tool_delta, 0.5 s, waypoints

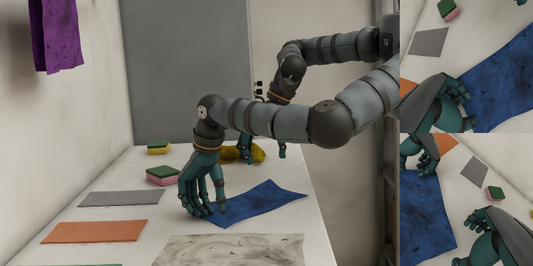R 134 317 1258, 14 99 -3, -98 14 17, 64, tips 15 7 124, 21 86 126, 4 86 125, -13 87 122, -28 89 109. L 0 377 1076, 19 95 -24, 59 -31 -75, 30, tips 15 -24 124, 21 -69 125, 4 -69 125, -13 -70 121, -27 -72 109. Camera 401, -2 19 98, 100 8 0

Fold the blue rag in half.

R501501500t500500500i500500500m500500500r500500500l500500500 L500491497500500500501t500500500i500500500m500500500r500500500l500500500
